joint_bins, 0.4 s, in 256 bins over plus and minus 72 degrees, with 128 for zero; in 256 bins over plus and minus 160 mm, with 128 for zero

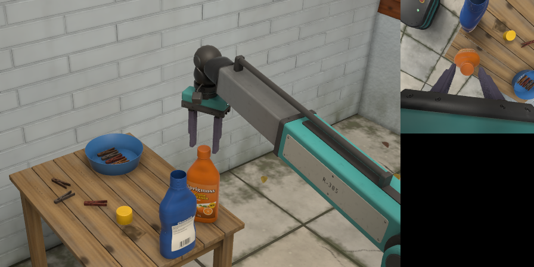R joints 5 97 229 0 -96 59, 792 -68 983, 0 0 -100, 90 43 0, 60. Torso joints 646. Camera -307 836 1887, 66 -54 -52, -62 -79 3

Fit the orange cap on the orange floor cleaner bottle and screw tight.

128 128 129 128 127 128 28 128
